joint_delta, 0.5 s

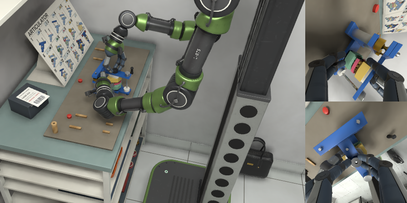R joints -13 -5 105 28 -72 134, 457 -87 994, -1 -1 -100, -55 -83 1, 17, tips 0 -19 145, 12 12 146, -12 18 147. L joints -8 3 59 108 -65 73, 474 -42 929, 13 -81 -57, 43 -48 77, 50, tips 0 34 145, 12 -33 146, -12 -33 146. Torso joints 831. Base. Camera 102 1089 1947, 10 -72 -68, -97 -21 8

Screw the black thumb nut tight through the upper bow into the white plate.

R499499502493505512506t500497500i500503501m500502500 L500499501500500500499t500500500i500500500m500501500 B500500500
